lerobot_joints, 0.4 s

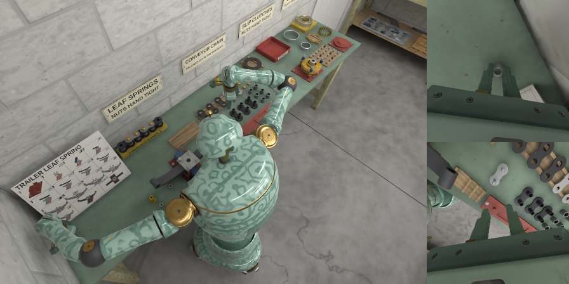R joints 127 74 -92 126 156 -131 49, 382 -326 244, 0 0 -100, 79 -62 0, 31. L joints 111 76 -122 64 -101 83 -88, 450 638 28, 1 0 -100, 76 65 1, 18. Torso joints 248. Base. Camera -188 339 1268, 38 -37 -85, -70 -72 0
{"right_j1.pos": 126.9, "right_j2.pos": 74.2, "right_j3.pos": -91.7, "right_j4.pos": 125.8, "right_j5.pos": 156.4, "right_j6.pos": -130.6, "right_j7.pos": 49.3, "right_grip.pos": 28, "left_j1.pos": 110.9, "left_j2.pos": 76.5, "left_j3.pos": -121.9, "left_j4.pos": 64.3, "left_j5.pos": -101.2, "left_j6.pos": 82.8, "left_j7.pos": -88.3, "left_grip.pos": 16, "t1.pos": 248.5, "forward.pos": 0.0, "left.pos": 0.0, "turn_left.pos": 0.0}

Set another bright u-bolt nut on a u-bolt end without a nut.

{"right_j1.pos": 126.9, "right_j2.pos": 74.2, "right_j3.pos": -91.7, "right_j4.pos": 125.8, "right_j5.pos": 156.4, "right_j6.pos": -130.5, "right_j7.pos": 49.3, "right_grip.pos": 28, "left_j1.pos": 124.0, "left_j2.pos": 84.0, "left_j3.pos": -119.2, "left_j4.pos": 82.8, "left_j5.pos": -117.3, "left_j6.pos": 99.7, "left_j7.pos": -82.0, "left_grip.pos": 0, "t1.pos": 248.5, "forward.pos": 0.2, "left.pos": 0.1, "turn_left.pos": 0.0}
